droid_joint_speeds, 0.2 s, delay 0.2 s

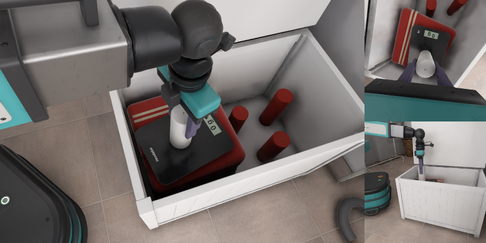R joints 29 82 77 0 -82 -9, 568 -283 390, 0 0 -100, -34 -94 0, 55. Torso joints 225. Camera 342 -410 897, 40 22 -89, 59 -81 6

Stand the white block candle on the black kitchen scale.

[0.00, -0.03, 0.003, 0.00, 0.03, 0.00, 0.65, 0.000]
